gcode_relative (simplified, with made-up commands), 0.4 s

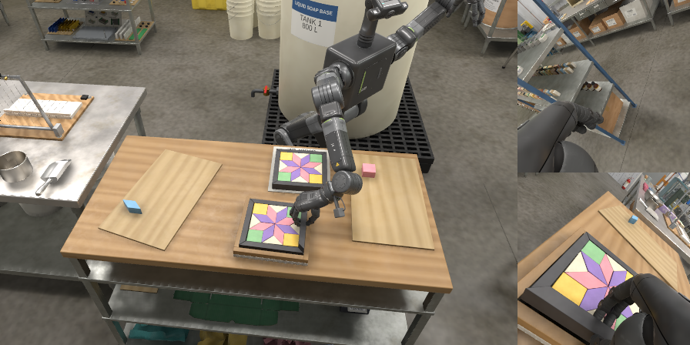R 379 -704 75, -5 -3 -100, -76 -65 6, 14, tips 14 33 123, 23 62 125, 6 61 125, -10 43 56, -22 42 51. L 266 288 451, 0 0 -100, -100 0 0, 96, tips 15 12 123, 21 -106 124, 4 -106 125, -13 -107 122, -28 -104 102. Base. Camera 920 -1365 1100, -55 47 -69, 66 75 -1

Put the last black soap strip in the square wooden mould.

T1 G91 G1 X-2.0 Y-0.7 Z-0.6 A0.0 B0.0 C0.0 S0.0
T2 G91 G1 X0.3 Y0.2 Z-0.1
